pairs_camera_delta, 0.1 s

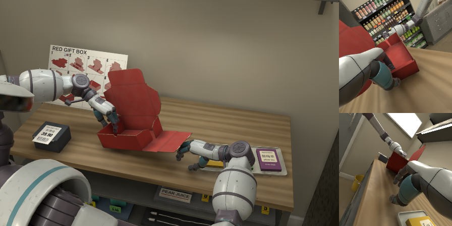R 68 201 1451, -48 52 70, -72 -70 2, 40, tips 21 28 153, 30 88 154, 5 88 155. L -261 75 1614, 30 87 40, -82 2 58, 5, tips 22 -40 153, 24 -75 153, 9 -56 78. Base. Camera 1057, 2 -81 -59

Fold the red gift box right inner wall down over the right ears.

R: position x=+0 y=+0 z=+0 grip=+1 thumb thumb_x=+0 thumb_y=+0 thumb_z=+1 index index_x=+0 index_y=+0 index_z=+0 middle middle_x=+0 middle_y=+0 middle_z=+0 | L: position x=+0 y=+2 z=+1 rotation rx=-0.1 ry=+0.0 rz=+0.0 grip=+12 thumb thumb_x=-1 thumb_y=+8 thumb_z=+0 index index_x=-2 index_y=-10 index_z=+1 middle middle_x=-1 middle_y=+2 middle_z=+14 | base forward=+0 left=+0 turn_left=+0.0
